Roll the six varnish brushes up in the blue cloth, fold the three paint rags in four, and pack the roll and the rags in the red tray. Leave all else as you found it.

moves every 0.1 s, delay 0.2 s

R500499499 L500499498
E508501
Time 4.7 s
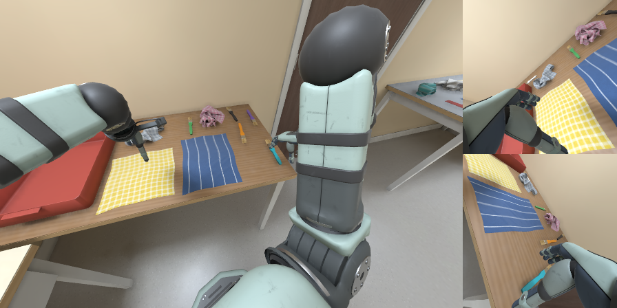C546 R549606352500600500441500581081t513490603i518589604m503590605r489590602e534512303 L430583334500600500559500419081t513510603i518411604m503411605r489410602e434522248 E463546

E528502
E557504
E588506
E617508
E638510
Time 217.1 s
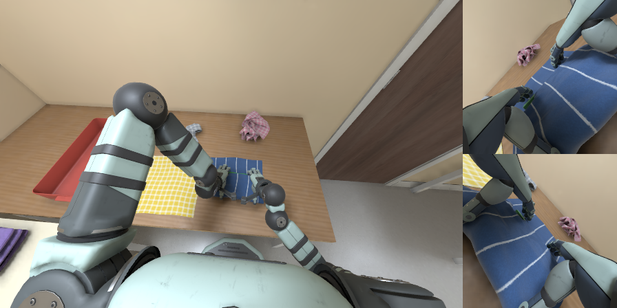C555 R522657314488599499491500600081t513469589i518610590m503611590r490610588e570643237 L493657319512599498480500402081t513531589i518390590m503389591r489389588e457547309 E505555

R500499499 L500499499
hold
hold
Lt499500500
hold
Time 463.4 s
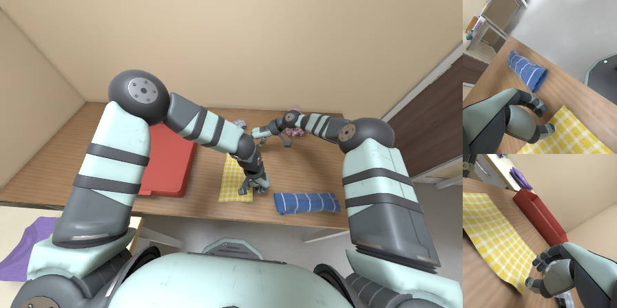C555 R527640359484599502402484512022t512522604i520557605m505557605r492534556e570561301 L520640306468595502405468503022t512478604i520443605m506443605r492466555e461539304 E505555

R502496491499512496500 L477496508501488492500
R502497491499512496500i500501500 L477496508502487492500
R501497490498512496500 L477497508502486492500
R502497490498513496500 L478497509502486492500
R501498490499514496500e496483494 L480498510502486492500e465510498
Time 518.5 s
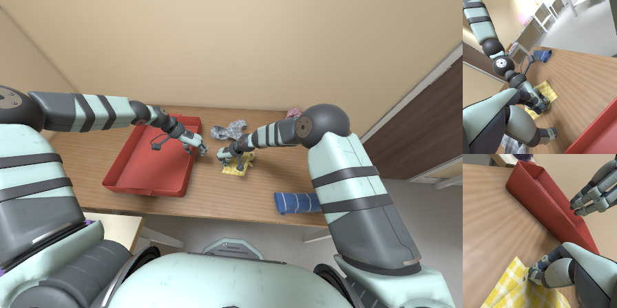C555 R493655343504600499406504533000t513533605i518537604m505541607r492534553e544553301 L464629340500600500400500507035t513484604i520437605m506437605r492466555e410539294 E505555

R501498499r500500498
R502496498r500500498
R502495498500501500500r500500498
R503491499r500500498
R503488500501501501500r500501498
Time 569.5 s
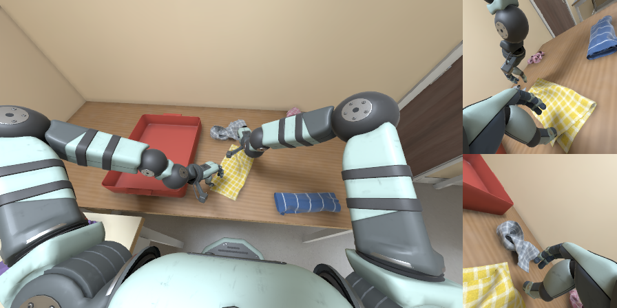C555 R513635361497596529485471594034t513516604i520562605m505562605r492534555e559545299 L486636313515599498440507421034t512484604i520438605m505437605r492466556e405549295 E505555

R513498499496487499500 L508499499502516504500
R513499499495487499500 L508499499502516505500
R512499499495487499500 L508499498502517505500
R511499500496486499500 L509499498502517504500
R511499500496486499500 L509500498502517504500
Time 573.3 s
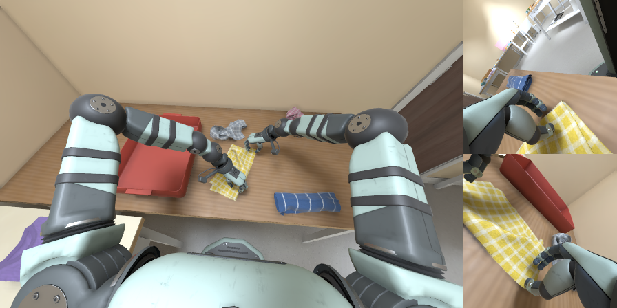C555 R526649358500600500408500538026t513521604i520559605m505559605r491534555e570555300 L505649310500600500409500542023t513478604i520442605m505442605r492466555e432553309 E505555

R499506499t499496501i500502501m500501501r500500501 L500506499
Ri500501501 Lt500503501
hold
hold
hold
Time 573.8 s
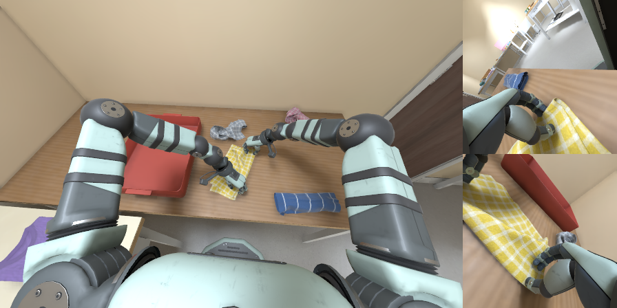C555 R525653358500600500408500538024t513522604i520558605m505558605r492534555e569559301 L505654310500600500409500542024t513479604i520442605m505442605r492466556e434557310 E505555

hold
R499501498 L500501499
R499502498 L500502499501500500500
hold
hold
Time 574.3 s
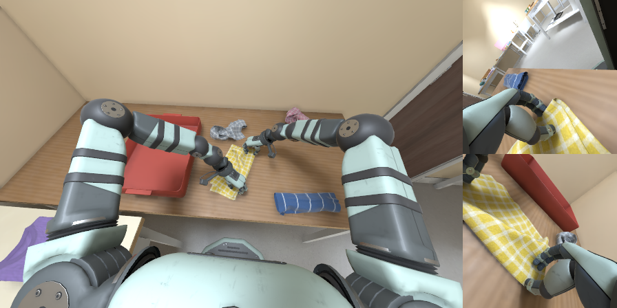C555 R525654358500600500408500538025t512521604i520559606m505558605r492534556e569559301 L505654310500600500409500542025t513479604i520442605m505442605r492466556e434557310 E505555

hold
R500500499 L500501499
R500501499 L500502499
R500502499 L499502499
R500502499 L499502499
R500502499 L500503499
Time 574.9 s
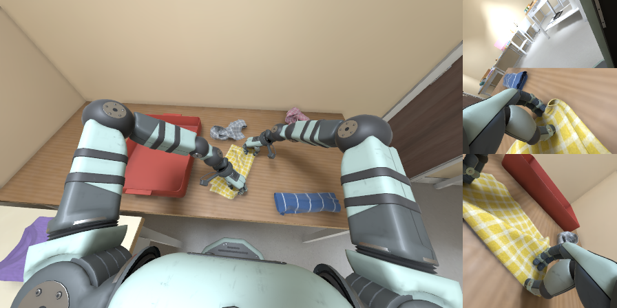C555 R525655358500600500408500538025t512521604i520559606m505558605r492534556e568560301 L505655311500600501409500542025t513479604i520442605m505442605r492466556e434557311 E505555

L500503499
hold
R500503499
Ri500500499
Lm500499501
Ri501500500
Rt501500500m500502501
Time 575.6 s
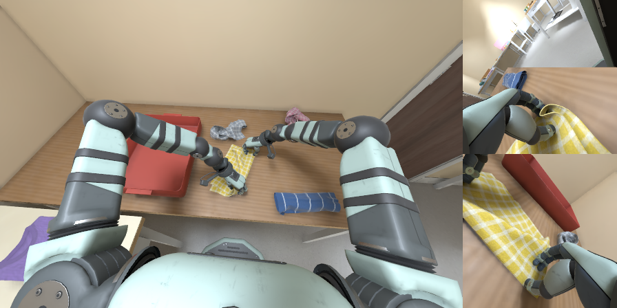C555 R525655359500600500408500538025t512520604i520558605m505557605r492534556e568561302 L505655311500600501409499542025t513480604i520442605m505442605r492466556e434558311 E505555

hold
hold
R501502498t500503500i500498500m500498501 Lt500497500i500503500m500503500
R502502498t500505500i500495500m500496501 L501503498t500495500i500505500m500505500
R503503498 L501502498i500505500
Rt500504500i500495500m500495500 L501502498t500499500i500506500m500505500
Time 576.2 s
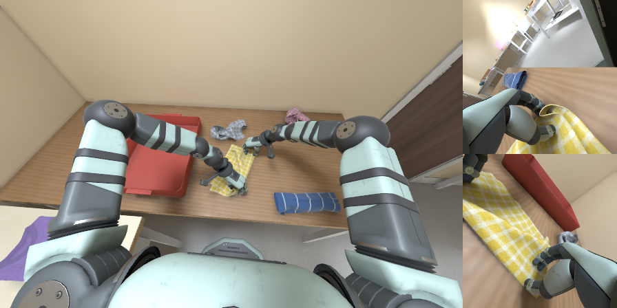C555 R525655359500600500408500538024t513521604i520557605m505557605r492534556e568560302 L505655311500600501409499542024t513480604i520443605m505443605r492466556e434558311 E505555

R504503497t500504500i499495500m500495500 L502502498i500506500m500505500
R504503497t500505500i499495500m500495500 L503502498i500506500m500505500
R504503497t500506500i500494500m500495500 L502502498i500506500m500506500
R504503497t499506500i500494500m500500499 L502502498i500507500m500506500
R504503498t499507499i500494499m500500499 L502503498i500507499m500506499
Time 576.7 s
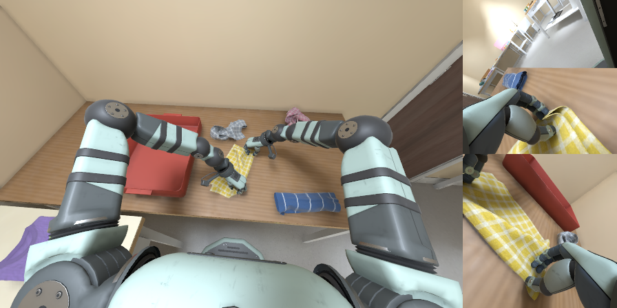C555 R525655358500600501407500538015t513524605i520551606m505552606r492534556e569560302 L506655311500600501409499542018t512481605i520451606m505450606r492466556e435558311 E505555

R504503498t499508499i500494499 L502503498i500507498m500506499
R504502498t499508499 L502502498i500506498m500506499
Rt500505499i499497499 L502502498m500505500
R503502498t501509497i498495498m500496499r500500499 Lt500494499i499502499
Rt502516494i497491497m499492498r500500497 L501502498t501485498i498503499m500503499r500500499
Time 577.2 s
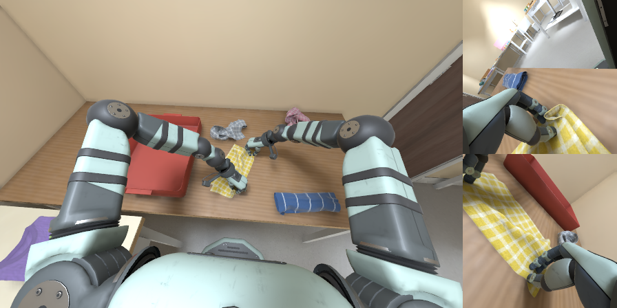C555 R527655358500600500408500538006t513530605i521545606m506552605r492534556e570560301 L507655310500600501409499541011t512483605i521459605m505458605r492466556e436558311 E505555

Rt502520491i497489495m499490496 Lt502478495i497506498m499506496r500500498
R501502499t502515493i497491496 Lt502474492i496509496m499508495r500500497
Ri497491496r500500498 L500502498
R500499499r500500498 L500500499i498509496r500500498
Rr500500498 Lr500500498
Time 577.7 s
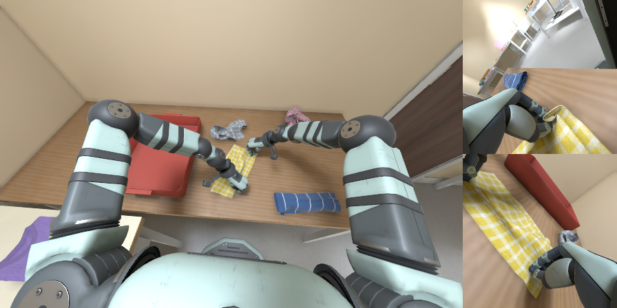C555 R527655357500600500408500538000t512540602i520541604m505546603r492534553e570560301 L507655310500600501409499541000t511474604i519461604m505462604r492466554e436558311 E505555

Rr500500498 Lr500500498
Rr500500498 L500500499t503481493i499510495r500500498
Rr500500498 Lm501507496r500500498
Rr500501498 Lr500500498
Li497509496r500499498
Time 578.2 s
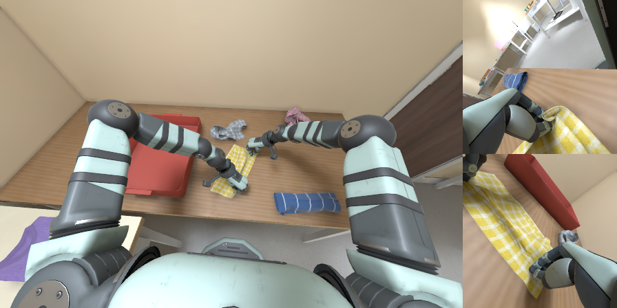C555 R527655357500600500408500538000t511540602i519541605m505546603r492534550e570559301 L507655310500600501409500542000t511473604i518461604m503462604r492466551e436558311 E505555

R500500499r500501499
R500499499r500501499 L500499499
R500496499 L500496500r499499499
R500492499r500501499 L500493499
R500490499 L500490499
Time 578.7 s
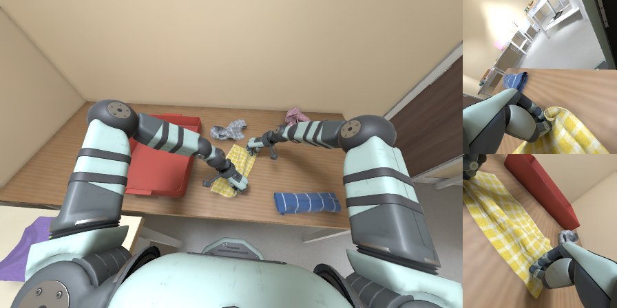C555 R527655357500600500408500538000t511540602i519541605m505546603r492535548e570559301 L507655310500600501409500542000t511473604i516462604m504463604r492465548e436557311 E505555

R500489499 L500488499r500499499
R499488498 L499488499
R498488498 L499489499
R496488499 L498489499
R495489499 L497489499
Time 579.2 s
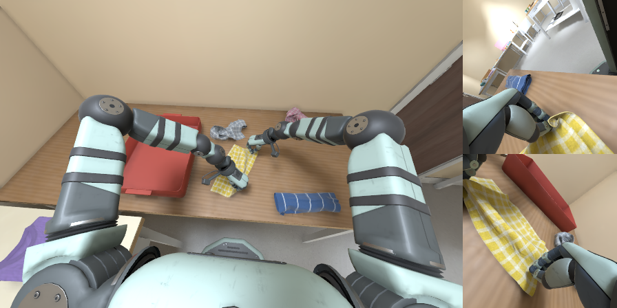C555 R527650357500600500408500538000t512540602i519541605m505546603r492536547e570555300 L507650310500600501409500542000t511473604i516462604m504463604r491464547e435554310 E505555

R493490499 L497490500
R492490499t502505498i499495498m500499500r500501499 L496491499
R492492500t501497502i500499500m501503502 L496492499
R493493500t501496501i501499500m500503502r500499501 L496493499
R496495499t501498500m500502501r500498503 L498496499
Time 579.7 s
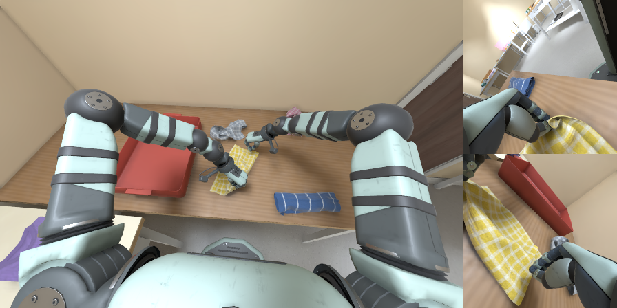C555 R524644357500600500408500538000t511540602i519541605m505546603r492537546e569551299 L506644310500600500409500542000t511473604i516462604m504463604r491464547e432550308 E505555

hold
Rt502504499i499496499m500498499r500499503
Rt503511496i497493497m500495497
Rt503514495i497492497m500494497r500500501
Rt502505498i499499499m500499499r500500501
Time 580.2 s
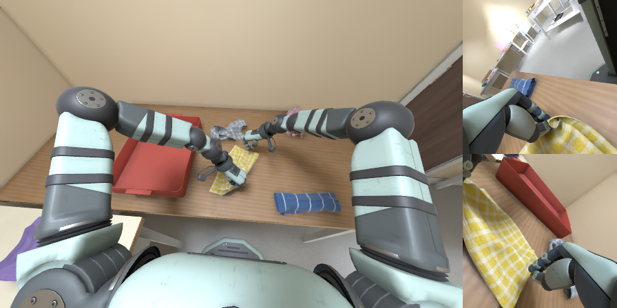C555 R522643357500600500408500538000t512537603i521541605m505548605r492535549e568550299 L505643310500600500409500541000t511473604i516462604m504463604r491464547e431548308 E505555

Rt502490502i501510501m500507501r500499503
Rt501479502i501518501m500512502r500499505
Rt501480502i501514500m500512502
Rt500487501i500512500m500507501
hold
